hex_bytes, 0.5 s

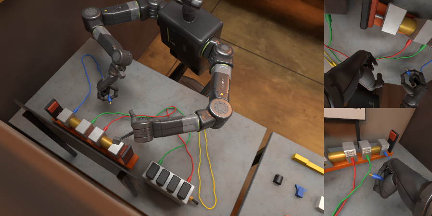R -231 1001 529, 12 90 -41, -96 1 -26, 2, tips 18 34 106, 18 58 108, 6 45 63, -10 42 56, -22 42 51. L -107 941 421, -35 35 87, -23 -93 28, 14, tips 17 -26 107, 18 -68 108, 6 -43 74, -10 -41 66, -21 -39 60. Base. Camera 1943, 2 90 44, 100 -2 0

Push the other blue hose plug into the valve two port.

81A7EC8027F47FE7FBFFF8008008008008008008008008008008008008008008007F77EF7E48007FF7FEDA18008008008008008008008008008008008008008008007A8C46AAA
